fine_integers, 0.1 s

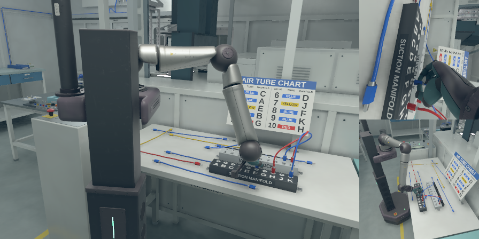R 193 -522 59, 39 -67 -63, 88 47 4, 1, tips 13 35 107, 18 56 110, 6 45 62, -10 43 56, -22 42 51. Base. Camera -821 -265 554, 95 8 -29, 9 -100 2
19312,-52218,5893,11988,19688,-5280,104,1313,3458,10735,1825,5615,10994,643,4508,6248,-1028,4273,5581,-2195,4205,5068,0,0,0

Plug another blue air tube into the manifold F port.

19068,-52009,5340,11701,18654,-4858,0,2045,5646,9067,2457,3114,8787,644,4429,6304,-1050,4302,5573,-2141,4162,5099,-2,-7,2
